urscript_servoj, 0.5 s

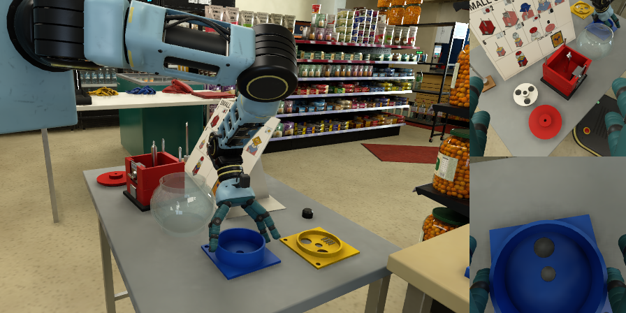R joints 84 41 -126 100 -102 88 92, 355 -308 43, -26 -53 -81, -90 44 0, 112, tips 19 -71 128, 19 71 128, -19 64 131, -19 -63 131. L joints -12 52 55 125 -66 102 -124, 345 332 388, 38 -67 -63, -87 -49 0, 112, tips 19 66 131, 19 -66 131, -19 -66 131, -19 66 131. Torso joints 704. Base. Camera -136 -734 432, 70 65 -30, 69 -72 3
servoj([1.4747, 0.7082, -2.2047, 1.7535, -1.7873, 1.5335, 1.5975]) # right
rq_move(0) # right
set_thumb([0.019, -0.071, 0.128]) # right
set_index([0.019, 0.071, 0.128]) # right
set_middle([-0.019, 0.064, 0.131]) # right
set_ring([-0.019, -0.063, 0.131]) # right
servoj([-0.2124, 0.9108, 0.9579, 2.1857, -1.1582, 1.7795, -2.1604]) # left
rq_move(0) # left
set_thumb([0.019, 0.066, 0.131]) # left
set_index([0.019, -0.066, 0.131]) # left
set_middle([-0.019, -0.066, 0.131]) # left
set_ring([-0.019, 0.066, 0.131]) # left
set_torso([0.704])
set_base([0.000, 0.000, 0.0000])

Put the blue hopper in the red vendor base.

servoj([1.5521, 0.7634, -2.1888, 1.8456, -1.7629, 1.5959, 1.5963]) # right
set_middle([-0.019, 0.044, 0.136]) # right
set_ring([-0.019, -0.044, 0.136]) # right
servoj([-0.2128, 0.9095, 0.9594, 2.1863, -1.1578, 1.7806, -2.1606]) # left
set_base([0.000, 0.000, 0.0004])
